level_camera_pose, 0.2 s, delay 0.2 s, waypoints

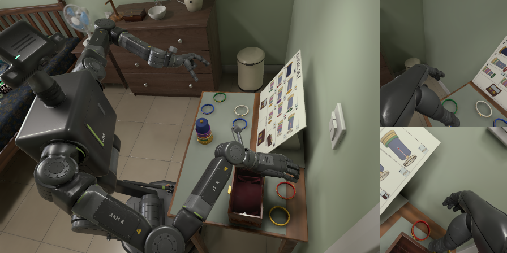R 162 767 393, 28 96 1, 96 -28 -10, 84, tips 15 -3 124, 21 96 125, 4 97 125, -12 96 122, -28 96 107. L -77 712 928, 61 74 -29, -50 8 -86, 94, tips 15 8 124, 23 -101 126, 7 -101 125, -9 -40 66, -21 -39 60. Camera 915, -14 76 63, 98 18 0
R540692348528596501596472490084t500500500i500500500m500500500r500500500l500500500 L481678482561574471450508414094t500500500i500500500m500500500r500500500l500500500

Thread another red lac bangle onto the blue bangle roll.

R551711348506600501599494492083l500501500 L481678482561574471450507414093i500501500
